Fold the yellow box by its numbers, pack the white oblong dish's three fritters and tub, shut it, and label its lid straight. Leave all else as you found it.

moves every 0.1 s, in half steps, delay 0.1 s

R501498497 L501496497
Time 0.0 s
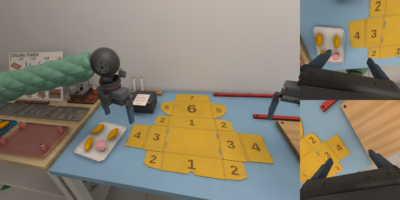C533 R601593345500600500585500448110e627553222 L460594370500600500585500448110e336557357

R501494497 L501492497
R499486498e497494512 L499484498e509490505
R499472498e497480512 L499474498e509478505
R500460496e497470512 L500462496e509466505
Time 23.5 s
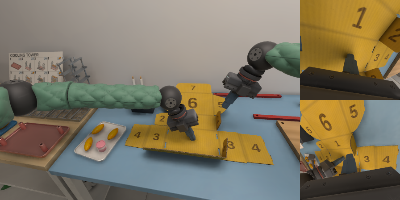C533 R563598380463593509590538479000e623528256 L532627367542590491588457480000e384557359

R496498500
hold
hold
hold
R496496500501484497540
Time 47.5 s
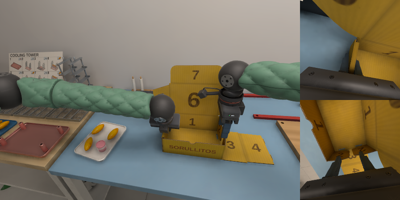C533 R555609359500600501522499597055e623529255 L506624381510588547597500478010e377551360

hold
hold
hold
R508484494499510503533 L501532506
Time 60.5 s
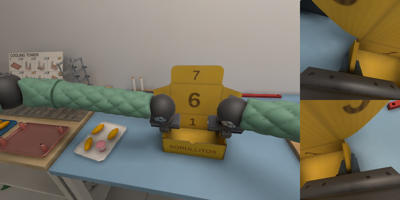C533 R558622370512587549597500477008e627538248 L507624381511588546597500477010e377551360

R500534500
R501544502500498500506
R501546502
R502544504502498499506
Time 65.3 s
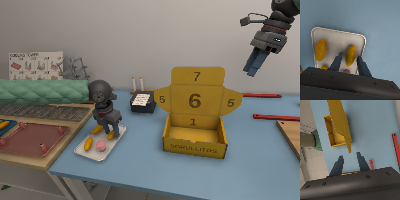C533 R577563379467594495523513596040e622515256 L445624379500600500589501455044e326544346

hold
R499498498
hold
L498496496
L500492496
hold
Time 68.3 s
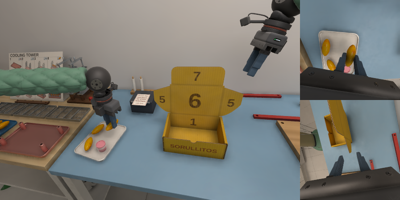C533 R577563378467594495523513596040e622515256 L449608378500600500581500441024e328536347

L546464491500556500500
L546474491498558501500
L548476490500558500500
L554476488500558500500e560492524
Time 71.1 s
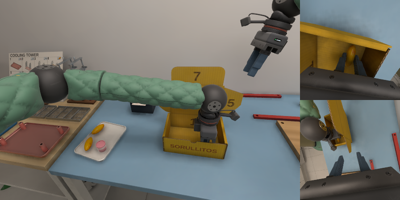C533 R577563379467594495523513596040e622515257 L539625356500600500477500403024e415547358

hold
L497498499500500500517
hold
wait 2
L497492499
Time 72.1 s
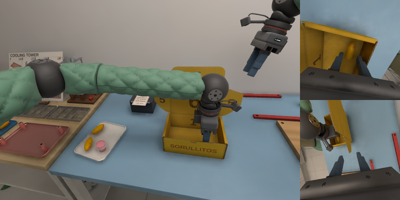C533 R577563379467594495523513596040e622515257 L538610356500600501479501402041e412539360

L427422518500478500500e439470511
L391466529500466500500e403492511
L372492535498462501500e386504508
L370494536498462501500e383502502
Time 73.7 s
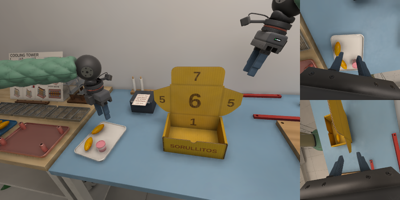C533 R577563378467594495523513596040e622515256 L434604385500600500581500441041e316535341

L432552518e469522478
L475520507e497512497
L498498501501500502500
hold
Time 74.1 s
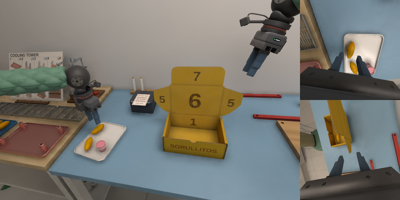C533 R577563379467594495523513596040e622515257 L425611388500600500583500444041e311537337

hold
hold
L501496497
L503496497
L503496497
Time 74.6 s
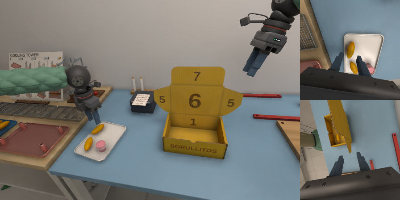C533 R577563379467594495523513596040e622515257 L426611388500600500583500444041e311537337

hold
hold
hold
L501526497500500500503
L501556497
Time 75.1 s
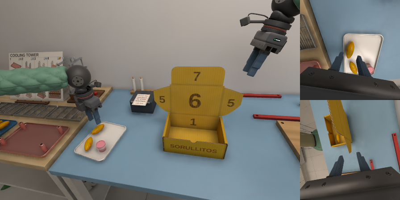C533 R577563379467594495523513596040e622515257 L426612388500600500583500444041e311538338

L498560496
L497542499
L499520498
hold
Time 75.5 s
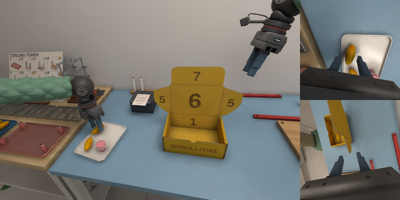C533 R577563379467594495523513596040e622515257 L426623388500600500583500444044e312542338

hold
hold
L499498498500500500497
hold
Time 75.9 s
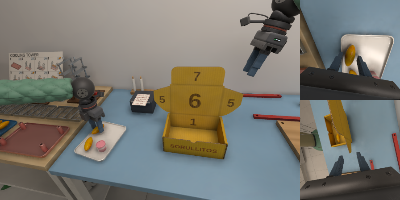C533 R577563379467594495523513596040e622515257 L426623388500600500583500444044e312542338

L499500498500500500497
hold
L499498498500500500497
L499498498
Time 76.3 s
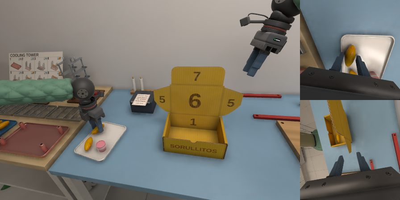C533 R577563379467594495523513596040e622515257 L426624388500600500583500444035e312542338

L499500498500500500497
hold
L501500497500500500497
hold
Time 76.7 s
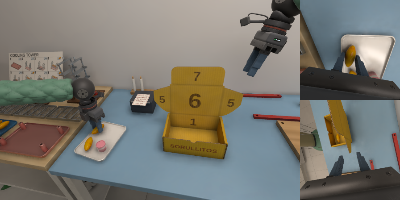C533 R577563379467594495523513596040e622515257 L426624388500600500583500444029e313543338

L499498498502500499497
L499498498
L499498498500500500497
hold
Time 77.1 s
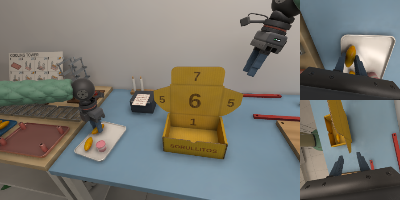C533 R577563379467594495523513596040e622515257 L426625388500600501583500444026e312543338

L499498498500500500497
hold
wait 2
L499500498
Le512502508
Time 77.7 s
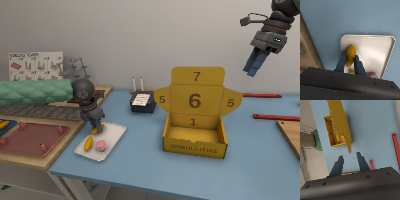C533 R577563379467594495523513596040e622515257 L426625388500600500583500444024e312543338

hold
hold
hold
L500458500
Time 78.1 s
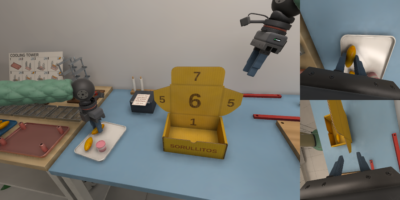C533 R577563379467594495523513596040e622515257 L426625388500600500583500444024e312542338

L504420498500504500500
L525406492500516500500e520464517
L549420483500530500500
L571440478500542500500
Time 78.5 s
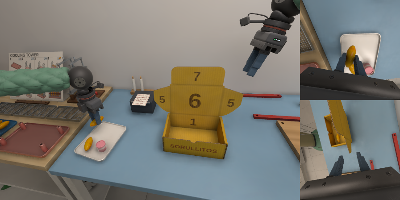C533 R577563378467594495523513596040e622515256 L431608386500600500575500434024e315535340

L582462473500552500500
L588474471500556500500
L587476474500556500500e584494543
L591474470500556500500e590492542
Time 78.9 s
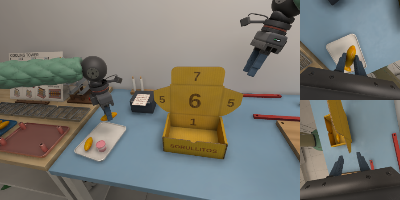C533 R577563379467594495523513596040e622515257 L450602381500600500543500410024e328534348

L597474467500554500500e596494542
L607480465500552500500e607500541
L617484463500550500500e619504540
L621488463500542500500e622504535
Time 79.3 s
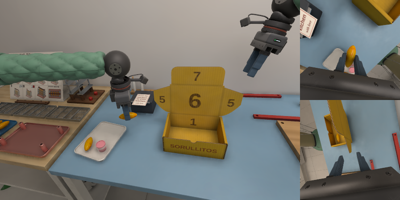C533 R577563379467594495523513596040e622515256 L473597374499600500504500400024e349531356

L622496459499534498500e628508530
L622498461501524497500e625512523
L618504460502516499500e629516517
L616510461502514499500e628518510
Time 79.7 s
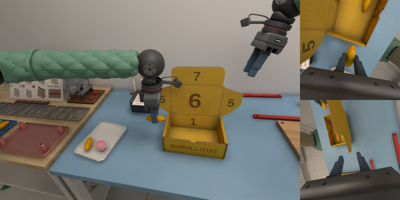C533 R577562379467594495523513596040e622514256 L501597366499600500484500401024e375532361

L608528462499512498500e617530504
L577550476499508498500e589540499
L537574489e549546497
L507588497501502497500
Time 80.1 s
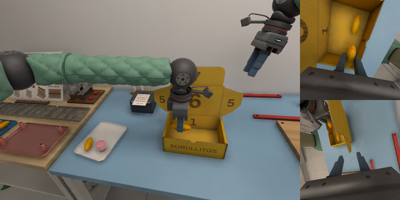C533 R577563379467594495523513596040e622515257 L518609361499600500478500402024e392538362

L497584499
L496568500
L497546499500500500500
L499522498
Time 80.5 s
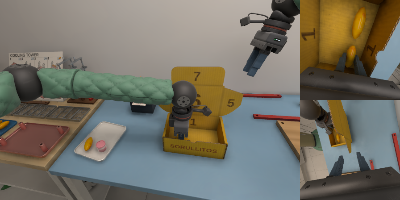C533 R577563379467594495523513596040e622515256 L518624361500600500477500403024e394547361

hold
hold
hold
L497498499500500500517
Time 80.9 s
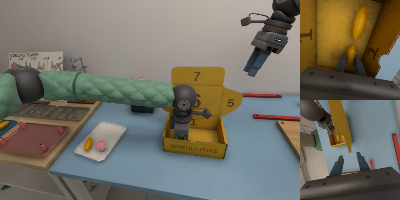C533 R577563378467594495523513596040e622515257 L518625361500600500477500403024e394547361

hold
hold
L497498497
L497488497
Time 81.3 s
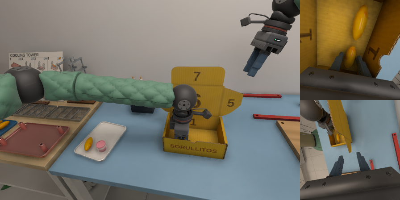C533 R577563379467594495523513596040e622515257 L518626361500600500477500403041e394548361

L497444499e505478502
L496398500500498500500e504454505
L484384503500490500500e487446506
L467396505500480500500e476456504
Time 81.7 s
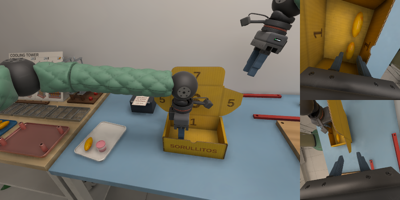C533 R577563379467594495523513596040e622515256 L517609361500600500480500402041e391538362

L445432515500464500500e455472502
L427470523500450500500
L415492525498444501500
L414492524500444500500
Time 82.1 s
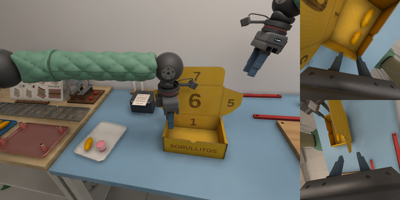C533 R577563379467594495523513596040e622515257 L503599365500600500514500401041e377533362

L414496522500444500500
L416496518500444500500e433502490
L413496520500442500500
L413494515500444500500
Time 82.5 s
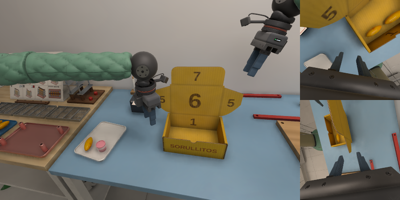C533 R577563378467594495523513596040e622516256 L485599370500600501554500416041e359533359

L409498511500444500500
L404500509500444500500
L401500503498444501500e421502473
L401500497500444500500
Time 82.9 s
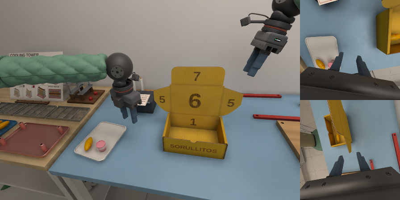C533 R577563379467594495523513596040e622515256 L464599372500600500584500446041e339534353

L398502491500444500500
L390508486500444500500
L387510485500444500500e409510450
L384520482500448500500e411510445
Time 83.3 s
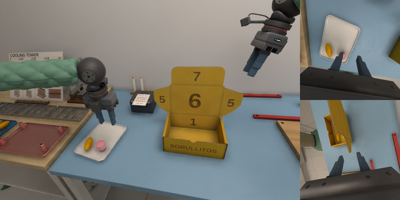C533 R577563379467594495523513596040e622515256 L441601370500600501599500486041e318535342

L392544481500466500500e420514445
L404562484498482501500
L441542490498492501500
L481514495
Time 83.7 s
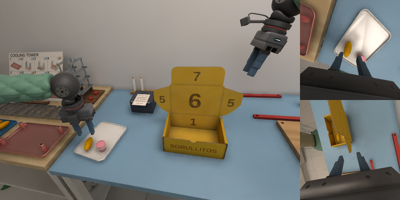C533 R577562379467594495523513596040e622515257 L422611367500600500600500504041e302537331

hold
hold
hold
hold
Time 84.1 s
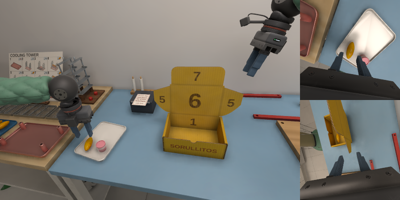C533 R577563379467594495523513596040e622515257 L422612367500600500600500504041e302537330

hold
L501494497
hold
hold
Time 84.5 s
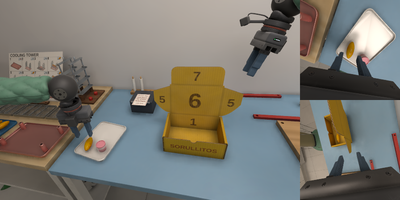C533 R577563379467594495523513596040e622515257 L422611367500600500600500504041e302537330

hold
L499528498500502500503
L498558496
L498558496
L499542498
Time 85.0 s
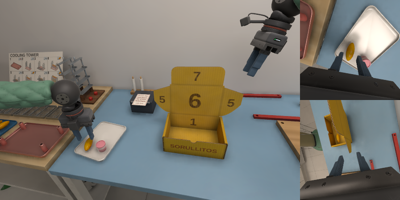C533 R577563379467594495523513596040e622515257 L422619366500600499600500503044e303541331

L499522498
hold
hold
hold
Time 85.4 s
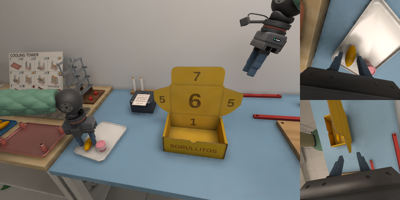C533 R577563379467594495523513596040e622515257 L422624366500600500600500503044e303543331

hold
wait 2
L501498497502500499497
hold
L499498498
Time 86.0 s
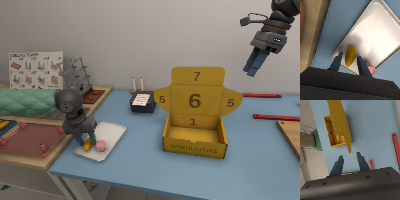C533 R577563379467594495523513596040e622515257 L422624366500600500600500503041e303543331

L499500498500500500497
hold
L499500498500500500497
hold
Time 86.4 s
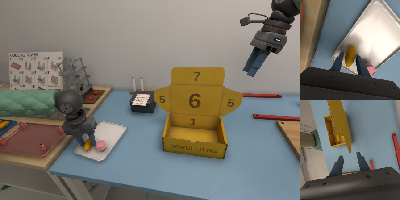C533 R577563379467594495523513596040e622515257 L422624366500600500600500503035e303543331

L499498498500500500497
L501498497
L501500497500500500497
hold
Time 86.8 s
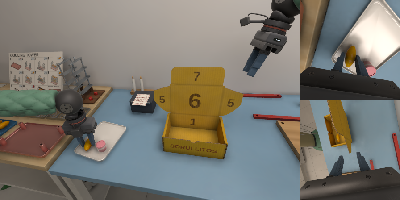C533 R577563379467594495523513596040e622515257 L422625366500600500600500503029e303543331

L499500498500500500497
hold
L499498498500500500497
hold
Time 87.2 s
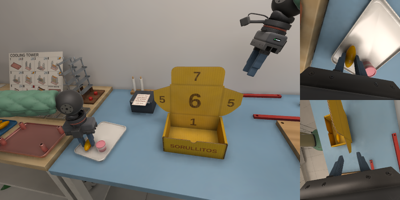C533 R577563379467594495523513596040e622515257 L422625366500600500600500503026e303543331

L500498500500500500497
L500492500e513496510
L501458497e508484508
L506422498501504502500e506474508
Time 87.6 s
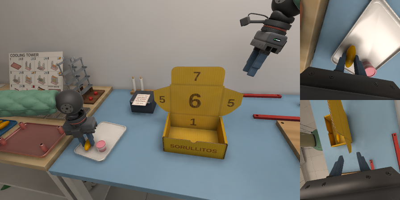C533 R577563379467594495523513596040e622515257 L422624367500600500600500503024e303541331

L520412502503518501500e521470519
L541422504503534503500
L554448505504548505500
L562468508504556505500
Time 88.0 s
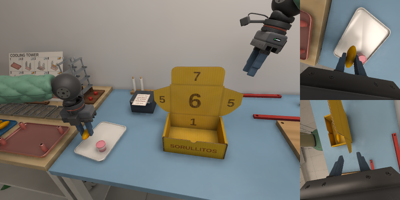C533 R577562378467594495523513596040e622515257 L428607367499600502599501484024e309535336

L563480510504556505500
L562480508506556504500e568494543
L561482506505556502500e567490539
L563482506505556502500e566488537
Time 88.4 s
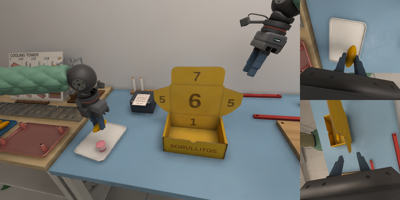C533 R577563379467594495523513596040e622515257 L442603370497600506583506445024e321533344

L564482507506556504500
L567482508506558504500
L570482507504556505500
L577484506504556505500
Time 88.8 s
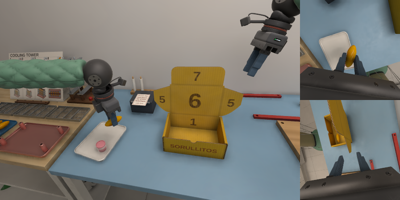C533 R577563379467594495523513596040e622515257 L456600372498599511552510416024e335531351

L587486504506556504500e588492534
L597488502505556502500e597492534
L612490498505552502500e607498532
L622494496505548502500e622504530
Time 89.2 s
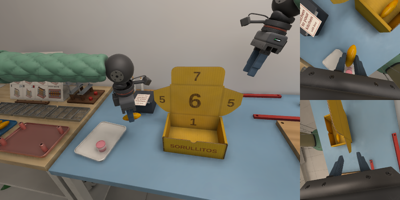C533 R577563379467594495523513596040e622515256 L477597373500599515513515402024e354528358

L627498491503536503500e628508525
L632504487503528501500e635510521
L625512488502522499500
L619522488502520499500
